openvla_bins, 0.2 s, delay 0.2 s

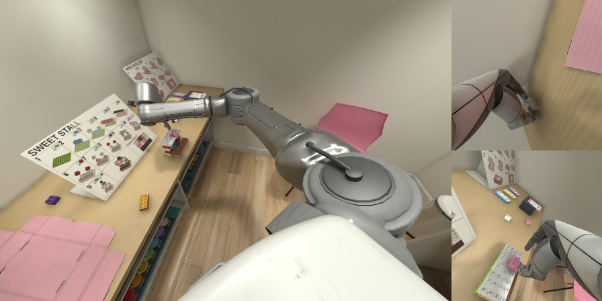R -274 -134 768, -1 68 73, 20 -72 67, 21, tips 14 25 134, 17 77 136, 7 47 80, -11 43 71. L -936 454 409, -29 92 26, 87 37 -34, 14, tips 15 -28 134, 16 -69 135, 7 -47 74, -11 -44 66. Base. Head -36 47. Camera 633, 0 -68 -73

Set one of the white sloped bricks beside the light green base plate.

128 128 128 128 128 128 52 128 128 128 128 128 128 128 128 128 128 128 128 129 124 124 128 128 128 1 128 128 128 128 128 128 128 128 126 128 127 126 128 128 128 128 128
